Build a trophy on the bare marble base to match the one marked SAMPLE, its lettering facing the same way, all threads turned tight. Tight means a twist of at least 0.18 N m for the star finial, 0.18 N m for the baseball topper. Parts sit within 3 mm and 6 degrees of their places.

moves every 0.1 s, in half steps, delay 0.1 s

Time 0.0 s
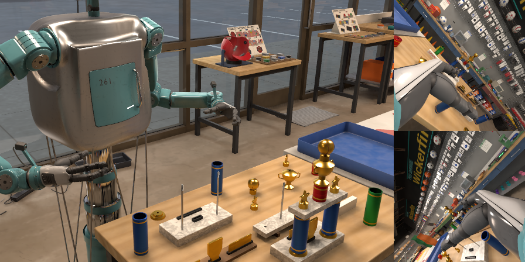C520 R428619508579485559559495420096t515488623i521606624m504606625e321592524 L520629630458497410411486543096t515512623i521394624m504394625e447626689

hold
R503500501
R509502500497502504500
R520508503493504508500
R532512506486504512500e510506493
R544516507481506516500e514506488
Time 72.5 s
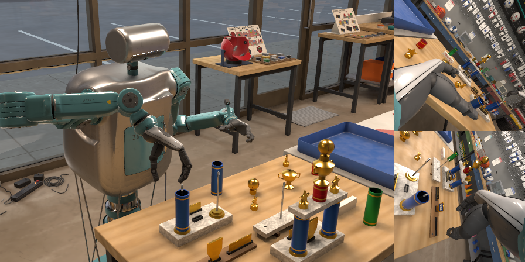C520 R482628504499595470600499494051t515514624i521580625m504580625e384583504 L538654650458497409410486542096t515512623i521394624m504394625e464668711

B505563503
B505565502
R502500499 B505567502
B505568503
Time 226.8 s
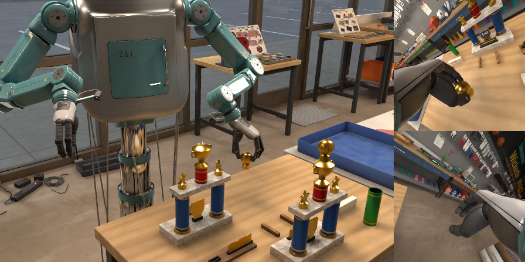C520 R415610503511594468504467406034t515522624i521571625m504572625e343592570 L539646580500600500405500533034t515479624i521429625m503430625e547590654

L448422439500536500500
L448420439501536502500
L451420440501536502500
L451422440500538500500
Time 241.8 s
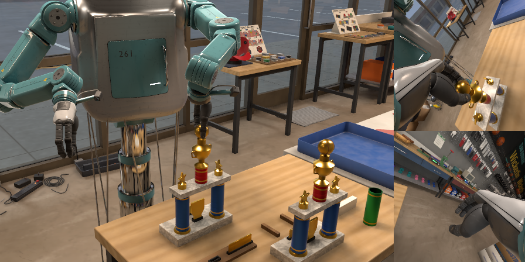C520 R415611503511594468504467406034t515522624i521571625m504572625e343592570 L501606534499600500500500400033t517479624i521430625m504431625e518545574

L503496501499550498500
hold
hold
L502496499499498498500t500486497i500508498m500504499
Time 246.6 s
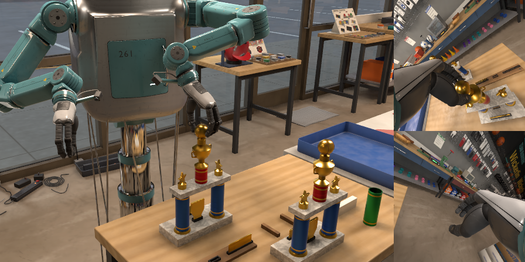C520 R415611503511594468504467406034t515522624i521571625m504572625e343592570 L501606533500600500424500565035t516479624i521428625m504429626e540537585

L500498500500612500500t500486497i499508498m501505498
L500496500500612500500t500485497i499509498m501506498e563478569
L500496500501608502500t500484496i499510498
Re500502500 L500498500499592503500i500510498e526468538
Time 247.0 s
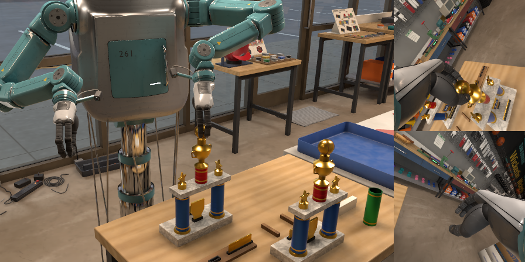C520 R415610503511594468504467406034t515522624i521571625m504572625e343592570 L501606534501600501496499600034t516478624i521429625m504430625e554534598

L500498500499576503500
L500496500500568500500
L500496500500562500500
L500496500498554501500e500500500
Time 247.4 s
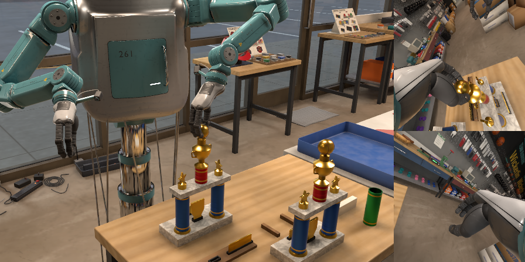C520 R415611503511594468504467406034t515522624i521571625m504572625e343592570 L501606534500600501550499586033t516478624i521429625m504429625e556526603

L499496498498550501500e510540506
L500496500500550500500e514568509
Re500500500 L500496500500558500500e505576502
L500496500500574500500e489574488
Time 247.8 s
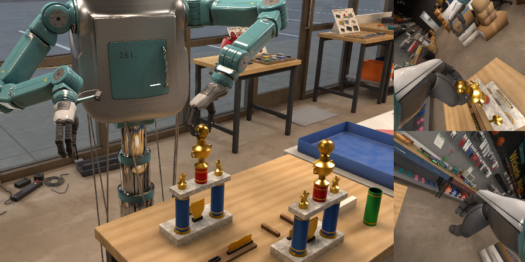C520 R415611503511594468504467406034t515522624i521571625m504572625e343593569 L501607534500600500579500562033t516478624i522429625m504430625e558533603

L500496500500590500500
L498496501500602500500
L498496501500610500500
L498496501499612498500e418504423
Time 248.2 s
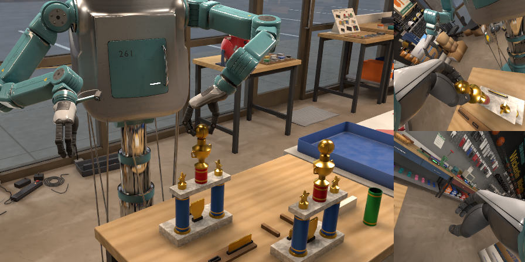C520 R415611503511594468504467406034t515522624i521571625m504572625e343592570 L501606534500600500600500498033t516478624i522429625m504429625e552545596

L498496501499612498500
L498496501499612498500e399486431
L498496501499612498500
L500496500498612496500
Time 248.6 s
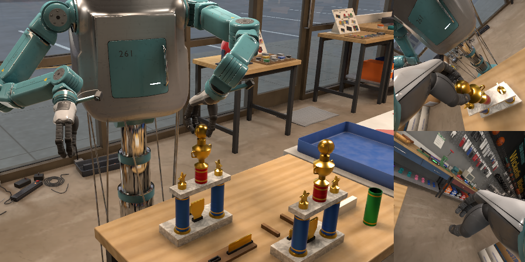C520 R415611503511594468504467406034t515522624i521571625m504572625e343592570 L501607534498600500566501425033t516478624i522429625m504430625e533546581

L501496502500612496500e422484466
L501496502500612496500
L500496500498608496500e475492490
L502496499498572496500
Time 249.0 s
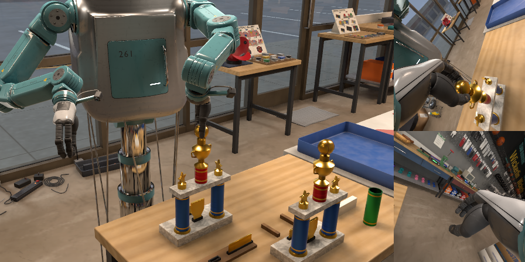C520 R415611503511594468504467406034t515522624i521571625m504572625e343592570 L501607534498600500490500400033t516478624i522429625m504430625e517544574

hold
hold
hold
L501494502t500491499i499505499m500503499
L501494502498496496500t500499500i500501500m500501500
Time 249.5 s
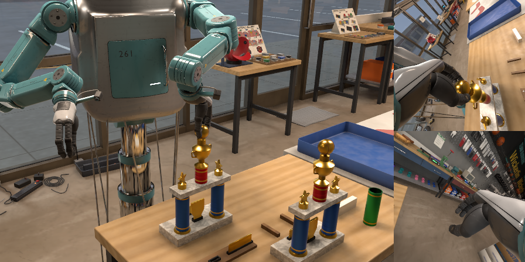C520 R415611503511594468504467406034t515522624i521571625m504572625e343592570 L501607534499600501469500405033t516478624i522429625m504430625e516544573

L501496502499492498500t500501500i500499500m500499500
L500496500499488498500t500501500i500498500m500498500
L502496499499482498500t500501500i500498500m500497500
L502498499499470498500t500501500i500497500m500497500
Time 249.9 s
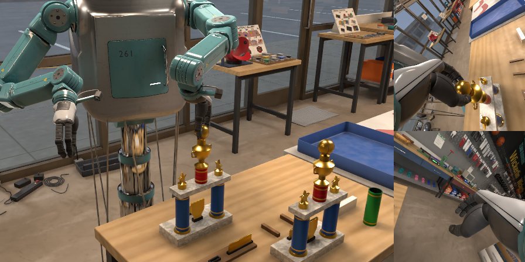C520 R415611503511594468504467406034t515522624i521571625m504572625e343592570 L501606534499600500475500403038t516481625i522428625m504429625e516544573

L503502501499440498500t500504500i500495500m500495500
L501502502500410500500t499504500
L501502502500394500500t499502500m500497500
L502500499500392500500
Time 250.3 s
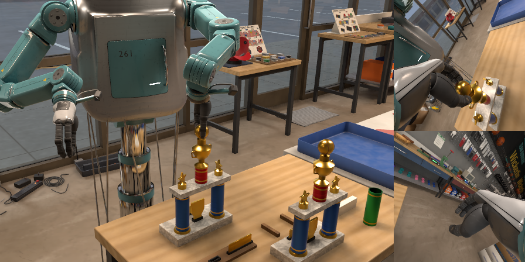C520 R415611503511594468504467406034t515522624i521571625m504572625e343592570 L501606534500600500517500402046t516484625i522423625m504424625e519546575

L500500500500392500500m500499500e589512546
L500500500498392501500
L498502501499392503500e598506569
L500500500499392503500
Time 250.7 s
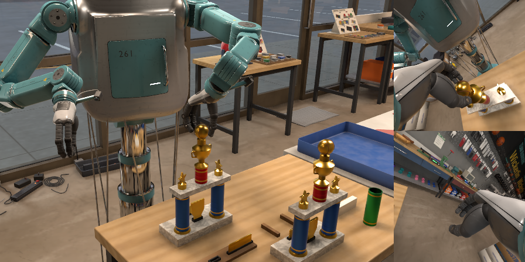C520 R415611503511594468504467406034t515522624i521571625m504572625e343592570 L501606534501600500583499444048t515485625i522422625m504422625e536549584

L500500500498392501500
L498500501498394501500e570490574
L498500501499402503500
L500500500498412501500
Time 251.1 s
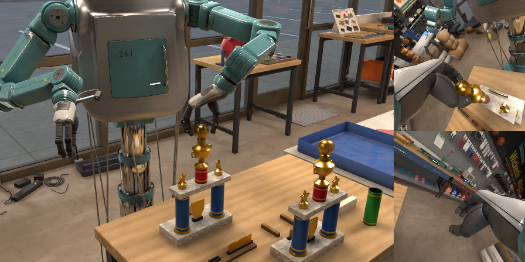C520 R415611503511594468504467406034t515522624i521571625m504572625e343592570 L501606534501600500598499521048t515485625i522422625m504422625e553548599

L500500500498418501500
L498500501499422503500
L496500502499424503500
L498500501500422500500
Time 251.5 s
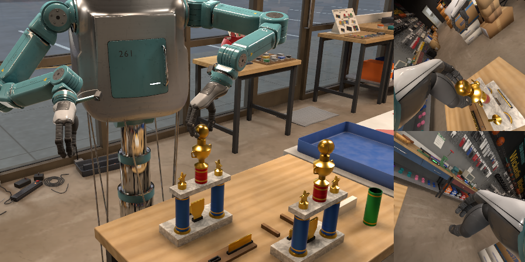C520 R415611503511594468504467406034t515522624i521571625m504572625e343592570 L501606534501600500567499575048t515485625i522422625m504422625e560543607

L500500500500418500500
L499500498498412501500
L500498496498404501500
L500498496500396500500
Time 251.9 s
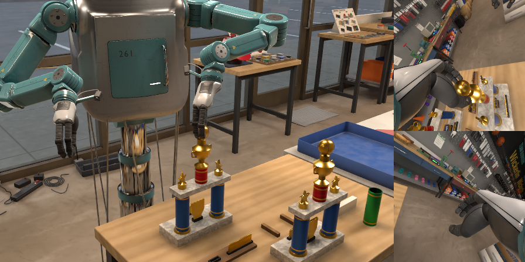C520 R415611503511594468504467406034t515522624i521571625m504572625e343592570 L501606534500600501512499599048t515485625i522422625m504422625e558546606

L499500498500392500500
L500502500499390498500e431526432
L500502500501390497500e424518431
L500500500502396499500e426494435
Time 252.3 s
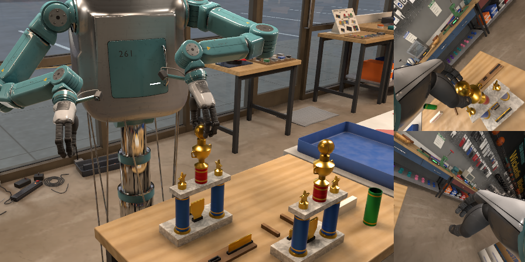C520 R415611503511594468504467406034t515522624i521571625m504572625e343592570 L501606533499600499439500579048t515485625i522422625m504422625e547553594

L499500503502424499500e447478453
L501500502501456497500e470476473
L502502504502480499500
L501502502
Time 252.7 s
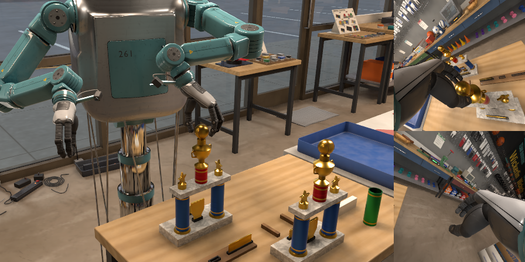C520 R415611503511594468504467406034t515522624i521571625m504572625e343592570 L501606533500600499406500533048t515485625i522422625m504422625e536550584

hold
hold
L500500500500504500500t500497500i499503500m500503500e502490499
L500500500500506500500t500494500i499505500m500505500e501484497
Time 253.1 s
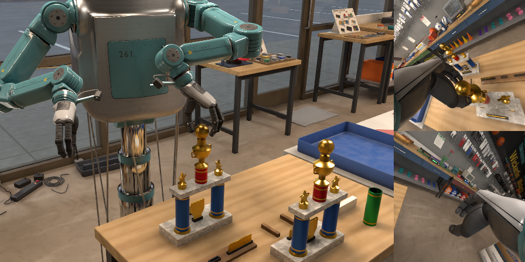C520 R415611503511594468504467406034t515522624i521571625m504572625e343593570 L501606534500600500405500531048t515485625i522422625m504422625e536550584

L500500500500508500500m500505500
L500500500500510500500t500495500i500505500m500505500
L500500500500518500500t500501500i500505500m500505500
L500500500500530500500i501500500m500505500
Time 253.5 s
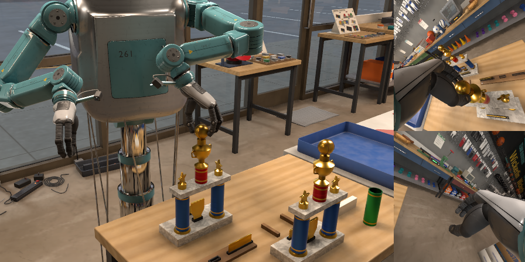C520 R415611503511594468504467406034t515522624i521571625m504572625e343592570 L501606534500600500407500536038t516480625i521427625m504428625e537548584

L500500500500562500500t500496499i500502499m500500499
L500500500500594500500t500488498i500505499m500501499e562470547
L500498500500608500500t500483497i499510498m500504498
L500498500500610500500t500483496i500511498m500506498
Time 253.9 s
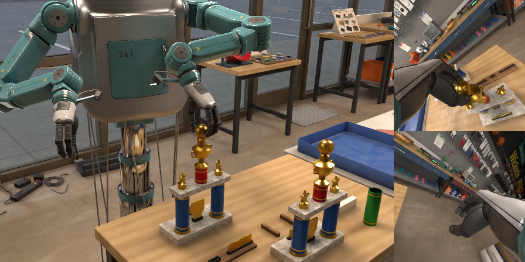C520 R415611503511594468504467406034t515522624i521571625m504572625e343592570 L501607533500600500431500573035t516479624i521428625m504429625e545545590

L500498500500610500500e558474565
L500498500501608502500t500484496i500511497m500507498
L500498500501596502500
L500498500499580503500e515466521
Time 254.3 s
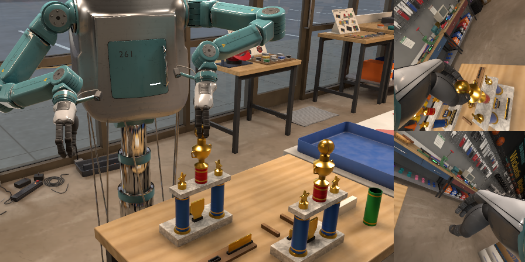C520 R415611503511594468504467406034t515522624i521571625m504572625e343593570 L501607534501600501506499600033t516477624i521429625m504430625e557539603

L500498500499572503500
L500496500501568502500
L502496499500564500500
L501496497500562500500e499538498
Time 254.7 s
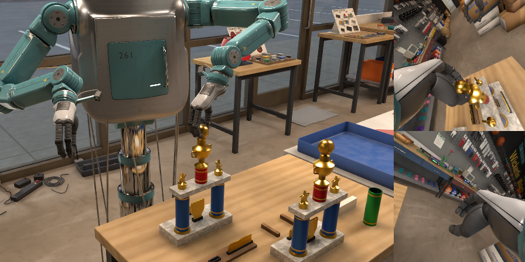C520 R415611503511594468504467406034t515522624i521571625m504572625e343593569 L501607534500600501558500581033t516478624i521429625m503430625e559533605

L499496498500566500500e493570495
L500496500500580500500
L500496500498594501500
L500496500498604501500
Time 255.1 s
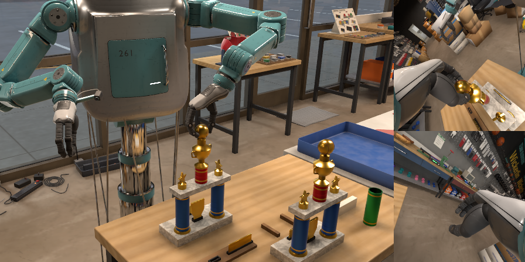C520 R415610503511594467504467406034t515522624i521571625m504572625e343592570 L501607534500600500591499542033t516478624i521429625m503430625e556544602

L500496500500610500500
L498496501502612499500
L498496501501612497500e406488422
L498496501499612498500
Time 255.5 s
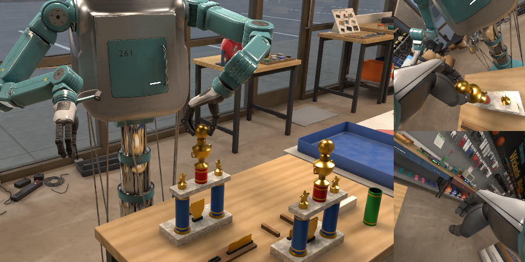C520 R415611503511594468504467406034t515522624i521571625m504572625e343592570 L501607534499600500594501465033t516478624i521429625m503430625e542549588

L498496501499612498500
L501496502501612497500e407484456
L501496502500612496500
L501496502500612496500
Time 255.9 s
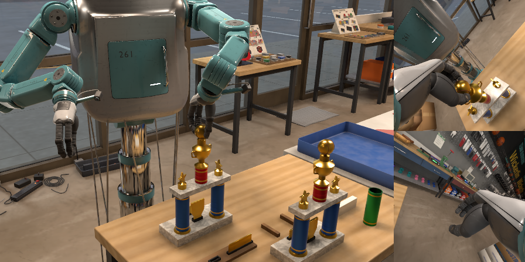C520 R415611503511594468504467406034t515522624i521571625m504572625e343593569 L501607534498600499539500408033t516478624i521430625m503431625e523546576

L501496502500606496500
L500494500500566496500t498484497i499511498m501505499
L500494500501524497500
L501496502501506497500
